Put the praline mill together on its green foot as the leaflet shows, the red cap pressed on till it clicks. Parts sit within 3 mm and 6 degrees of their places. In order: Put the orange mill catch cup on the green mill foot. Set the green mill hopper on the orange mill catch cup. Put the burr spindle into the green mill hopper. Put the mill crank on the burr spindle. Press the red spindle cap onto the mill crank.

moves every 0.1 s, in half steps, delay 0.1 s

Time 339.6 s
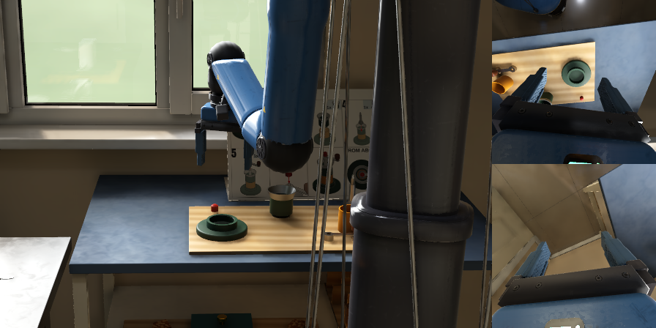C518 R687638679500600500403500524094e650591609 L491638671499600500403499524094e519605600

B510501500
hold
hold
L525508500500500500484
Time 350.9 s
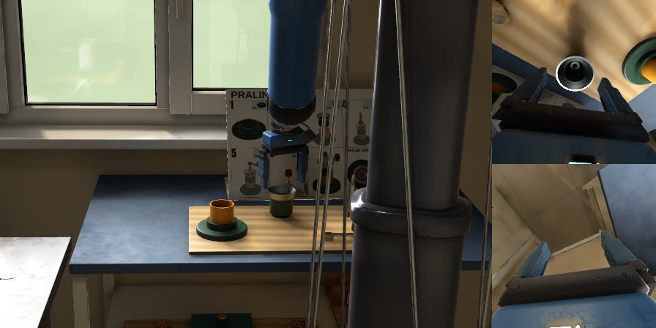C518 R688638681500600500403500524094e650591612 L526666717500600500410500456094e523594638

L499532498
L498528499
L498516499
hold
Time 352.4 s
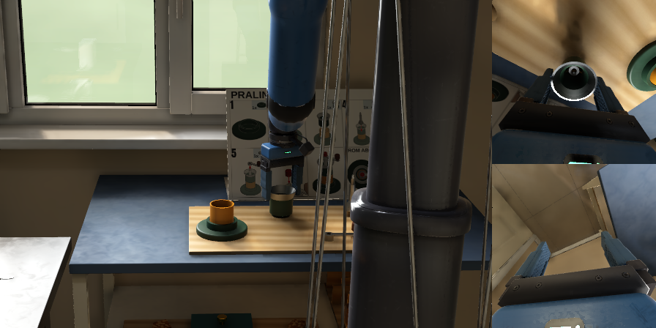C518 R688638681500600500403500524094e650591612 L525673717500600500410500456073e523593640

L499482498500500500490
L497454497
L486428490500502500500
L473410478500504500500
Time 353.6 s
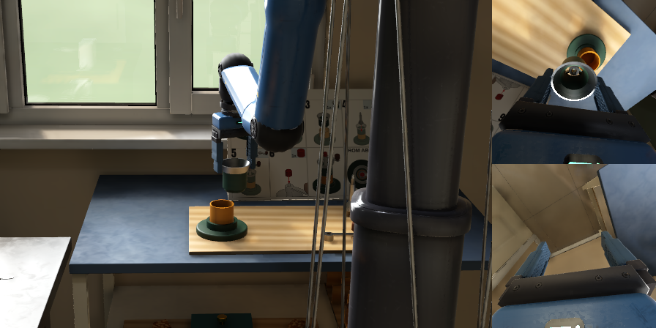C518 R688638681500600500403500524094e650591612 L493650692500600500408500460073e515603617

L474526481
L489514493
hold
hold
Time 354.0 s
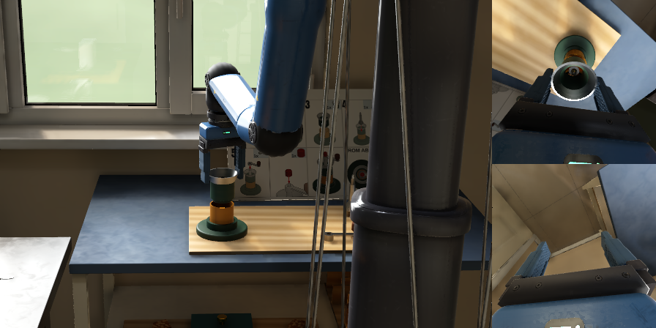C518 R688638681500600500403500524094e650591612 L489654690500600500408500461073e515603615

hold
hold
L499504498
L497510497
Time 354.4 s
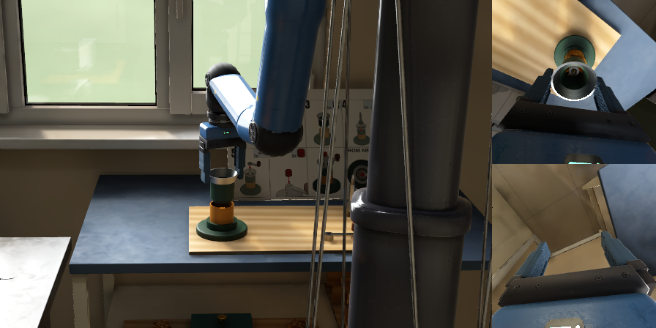C518 R688638681500600500403500524094e650591612 L489654690500600500408500461073e515603614

L499512498
L501512498
L501512498
L501510498
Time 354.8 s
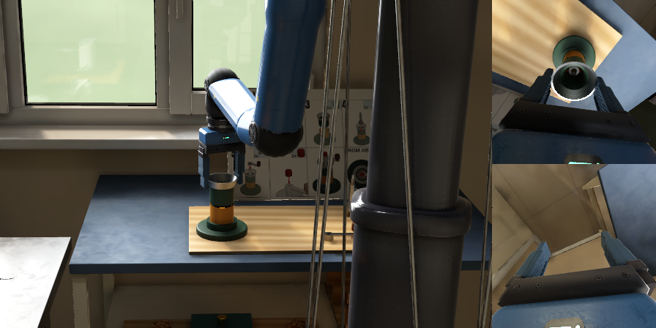C518 R688638681500600500403500524094e650591612 L489658690500600500408500461073e515603614

hold
hold
L500502500500500500510
L500502500500500500509
hold
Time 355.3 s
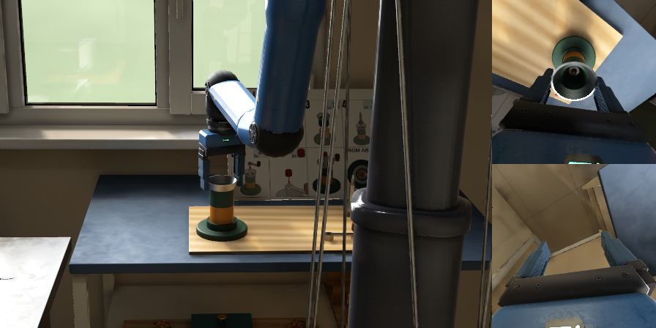C518 R688638681500600500403500524094e650591612 L489658690500600500408500461073e515603614

hold
hold
hold
L502470501
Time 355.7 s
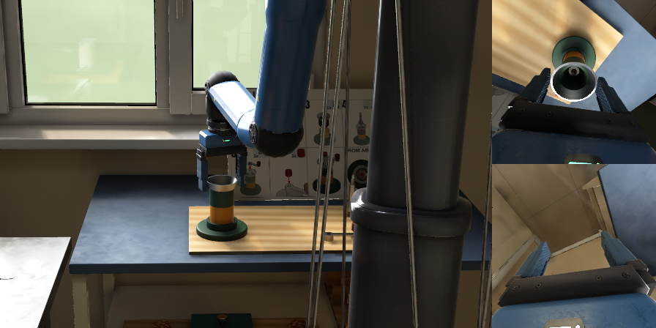C518 R688638681500600500403500524094e650591612 L489658690500600500408500461082e515603614

L510446503
L538452514504500501500
L569470527507500504500
L589488532507500504500
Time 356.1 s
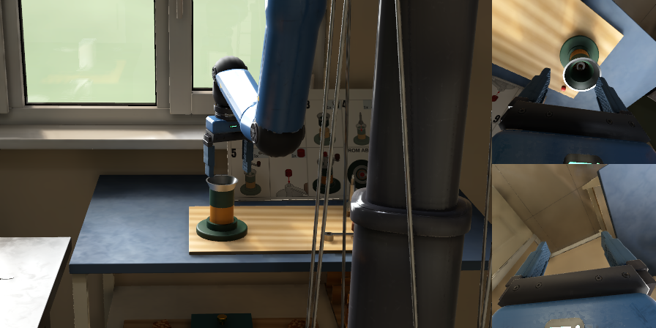C518 R688638681500600500403500524094e650591612 L497649693498600503408500461082e517603614

L596502536508500502500
L596510536508500502500
L596510536508500502500
L596508536510502503500
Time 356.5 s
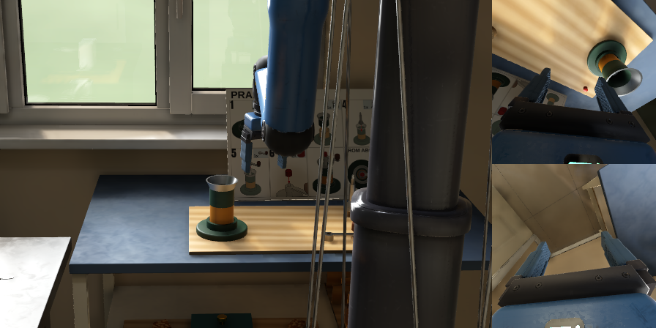C518 R688638681500600500403500524094e650591612 L519650701496600509408499461082e522603616

L596508536510500503500
L596508536510500503500
L596508536508500502500
L596508536508500502500
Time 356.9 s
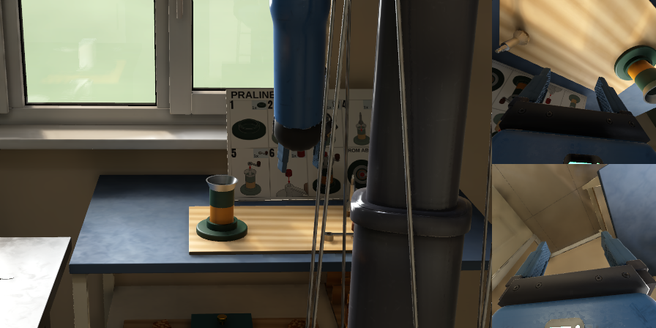C518 R688638681500600500403500524094e650591612 L540652709493599515408499461082e528601622

L596508536510500503500
L594508535510500503500
L590508534508500502500
L576506526506502502500
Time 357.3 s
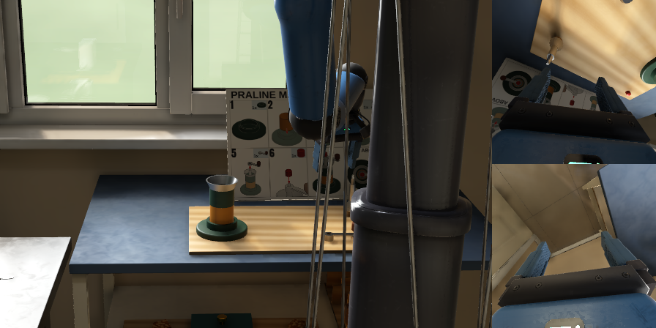C518 R688638681500600500403500524094e650591612 L561654717490597521408499461082e537597630

L553502518506502502500
L527500509
L508500502
hold
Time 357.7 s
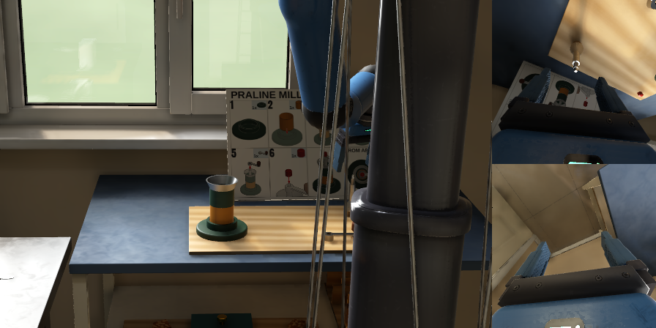C518 R688638681500600500403500524094e650591612 L569655719489597524408499462082e541595633

hold
hold
hold
L499498502
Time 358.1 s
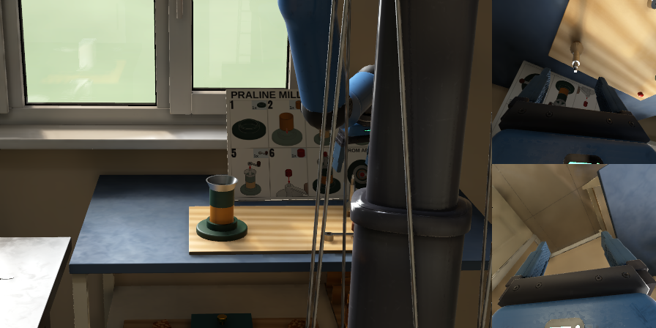C518 R688638681500600500403500524094e650591612 L569655719490597524408500462082e540595633

hold
hold
hold
L499518498500500500460
L499536498500500500460
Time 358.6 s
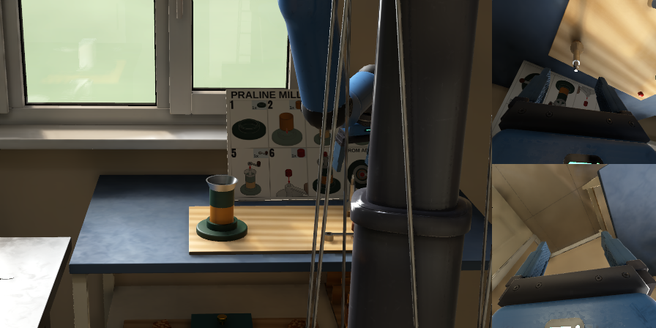C518 R688638681500600500403500524094e650591612 L569655719490597524408500462082e540595633

L499544498500498500460
L498546499
L500542500500500500464
L500532500
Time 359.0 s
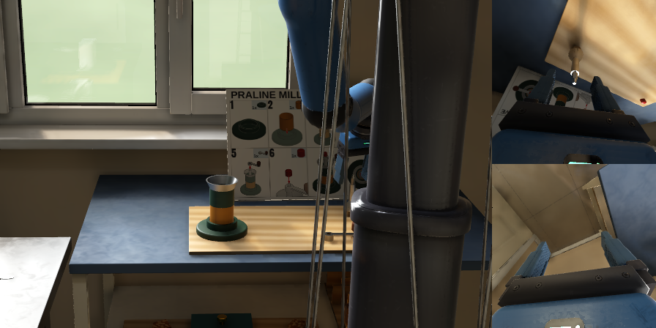C518 R688638681500600500403500524094e650591612 L568665719489597524408499461050e541594634

L500516500
hold
hold
L501500498
hold
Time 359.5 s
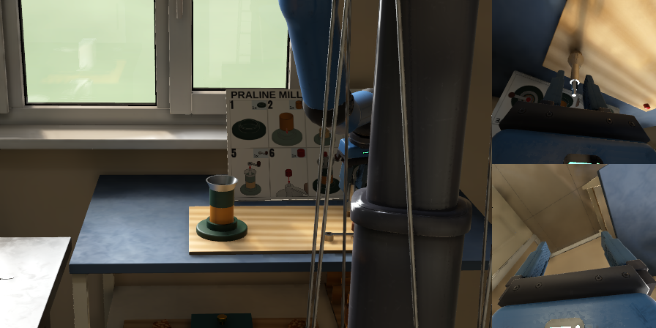C518 R688638681500600500403500524094e650591612 L568669719489597524408500461036e541594635

hold
hold
L498500499500500500464
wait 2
L500498500
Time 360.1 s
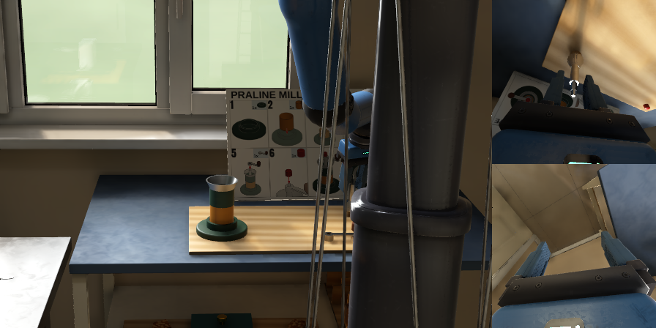C518 R688638681500600500403500524094e650591612 L568669719489597524408500461036e541594635

hold
hold
hold
hold
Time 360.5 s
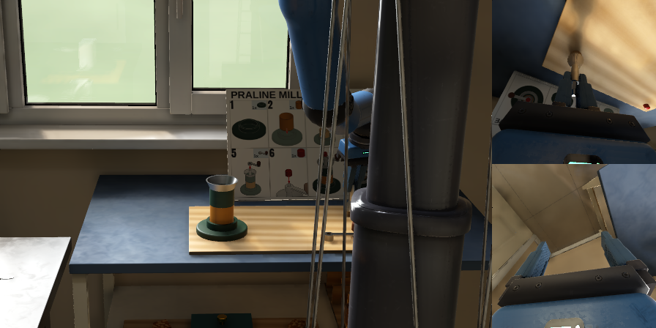C518 R688638681500600500403500524094e650591612 L568669719489597524408500461014e541594635

L500490500
L500470500
L497450497
L491436496
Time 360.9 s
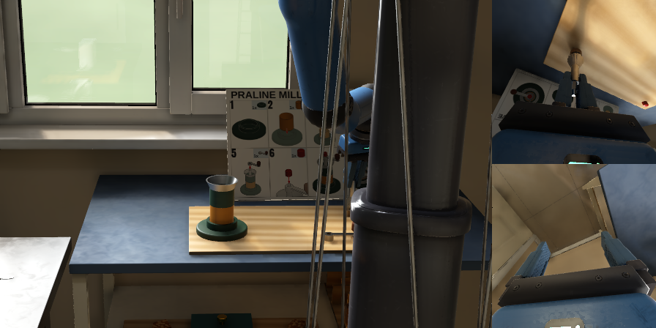C518 R688638681500600500403500524094e650591612 L568663719490597524408500461014e540595633

L479424492
L466412487
L457408484
L445410481
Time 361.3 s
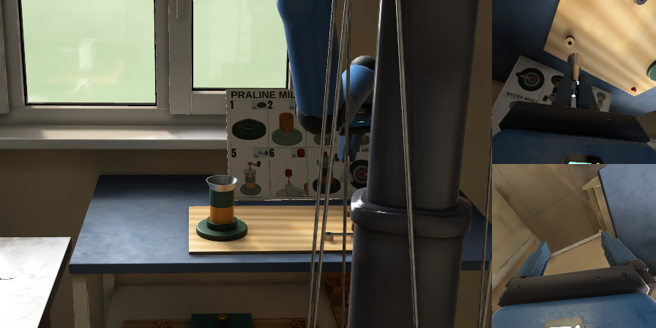C518 R688638681500600500403500524094e650591612 L561644716490597524408500461014e537597629

L431424478
L415450471
L403474466
L398490463
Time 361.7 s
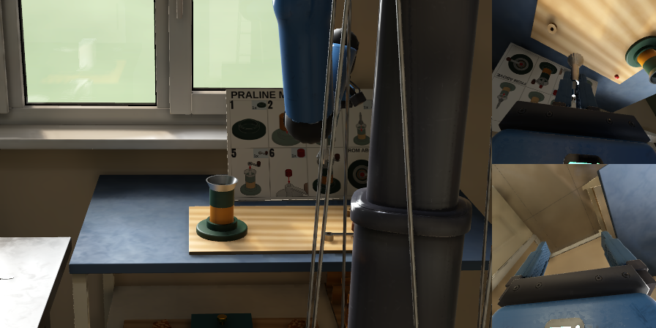C518 R688638681500600500403500524094e650591612 L543632710490597524408500461014e530601623

L396498464
L396500464
L396498464
L398498463
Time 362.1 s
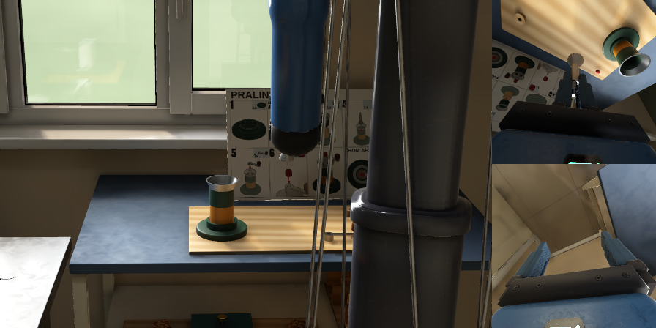C518 R688638681500600500403500524094e650591612 L520632702490597524408500461014e523604614

L398500463
L396500464
L400508465
L409522468
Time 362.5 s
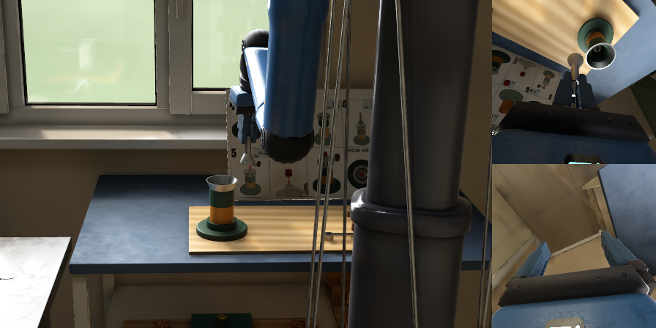C518 R688638681500600500403500524094e650591612 L498633694490597524408500461014e519605607

L434538476
L470550488
L494542498
L500518500
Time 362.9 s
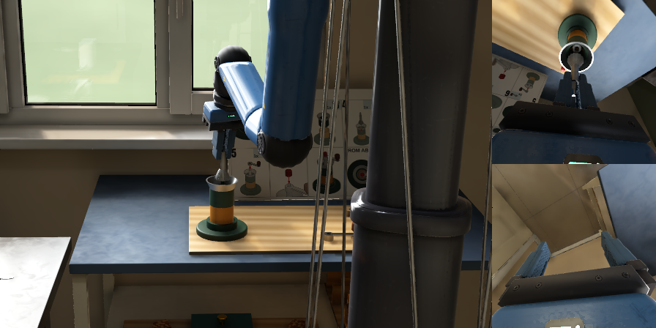C518 R688638681500600500403500524094e650591612 L489642691490597524408500461014e519605604

hold
hold
hold
L501514498
L501526498
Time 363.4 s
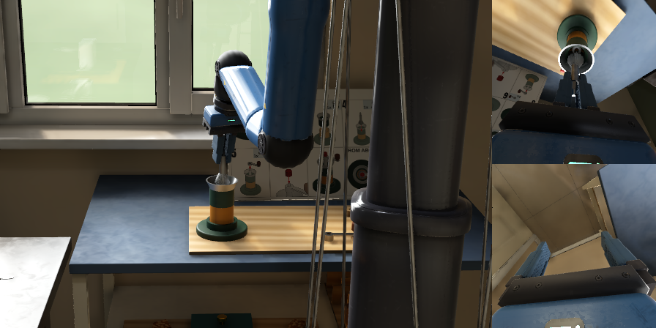C518 R688638681500600500403500524094e650591612 L489643691489597524408499461014e519605603

L501528498
L501524498
L501520498
L500518500
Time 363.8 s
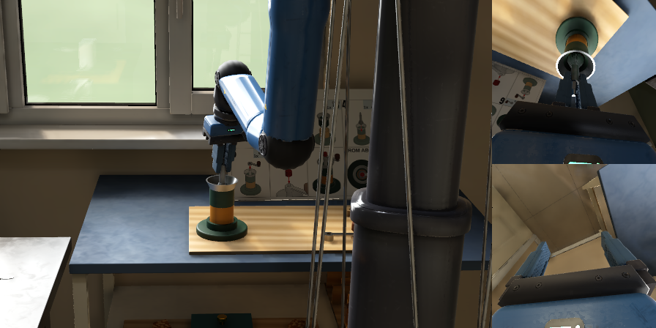C518 R688638681500600500403500524094e650591612 L489649691489597523408499461014e520605602

L498516499
L500512500
L500508500
L501506498
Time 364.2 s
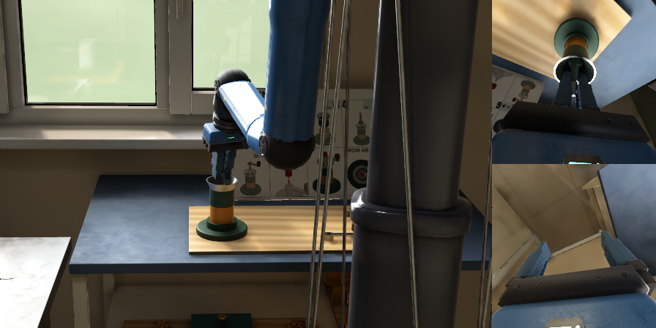C518 R688638681500600500403500524094e650591612 L489653691490597523408499461014e520605602

hold
hold
hold
L500502500500500500510
hold
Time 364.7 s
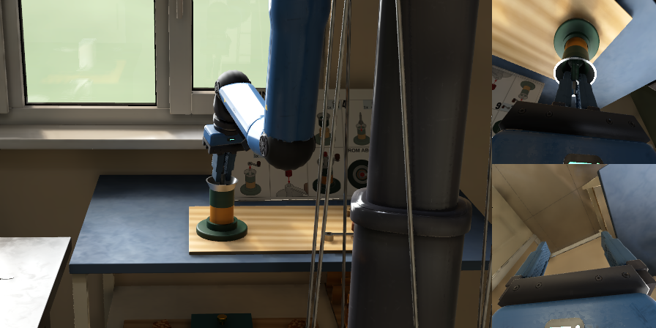C518 R688638681500600500403500524094e650591612 L489653691489597524408499461014e520605601

hold
L500500500
hold
hold
L500470500500500500506
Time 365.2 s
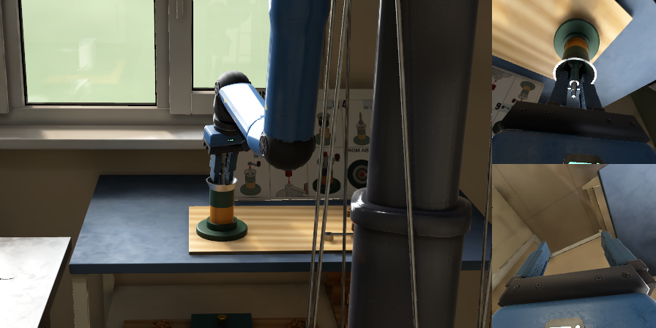C518 R688638681500600500403500524094e650591612 L489654691489597524408499461024e520605601

L504440499501498498500
L522434495499486498500
L541450492497472497500
L565492488497460495500
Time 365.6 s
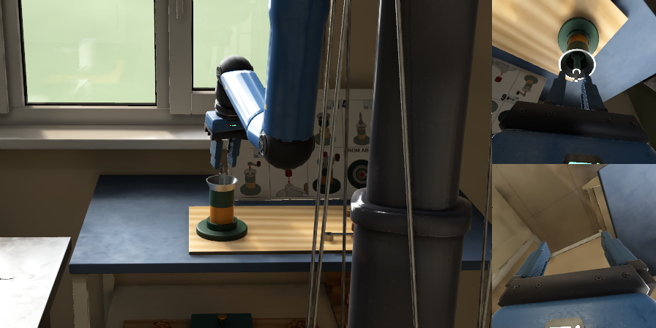C518 R688638681500600500403500524094e650591612 L492642690489597523411500454030e520605602

L583534485495452495500
L590554482495448495500
L591556483498448493500
L591554483498450493500
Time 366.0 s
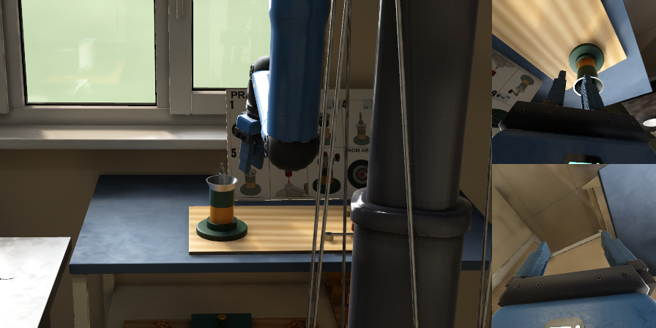C518 R688638681500600500403500524094e650591612 L510649687485598515434501425030e522605599

L591554485496450493500
L591554485496448491500
L593554483496448491500
L593554483496450493500
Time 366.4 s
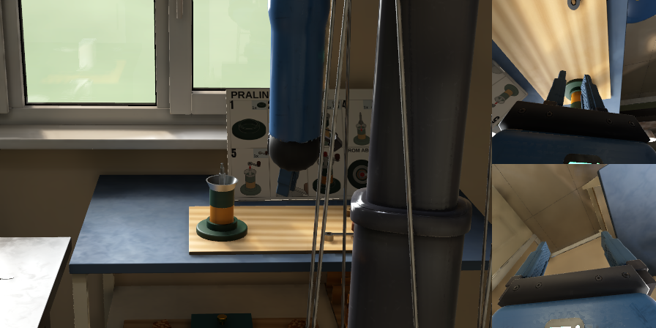C518 R688638681500600500403500524094e650591612 L530662683486599506468502405030e524605601

L589552484498452493500
L573544488498460493500
L554532492497470495500
L530516496499484496500
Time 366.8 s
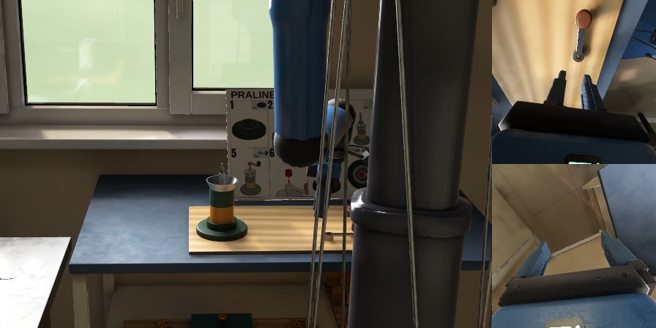C518 R688638681500600500403500524094e650591612 L548672680488599500500500400030e527605607

hold
hold
hold
L498520499500498500512
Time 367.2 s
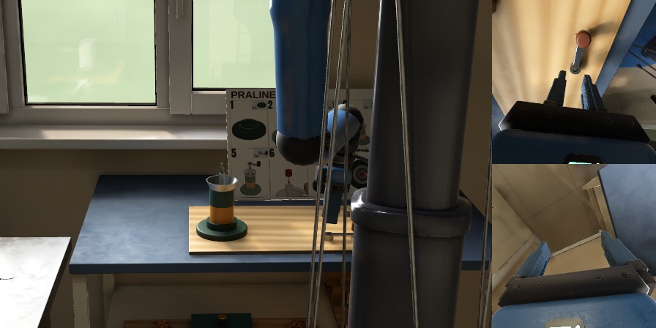C518 R688638681500600500403500524094e650591612 L551673680489599499505500400030e527605607

L497542497
L497548497
L498542499
L500524500
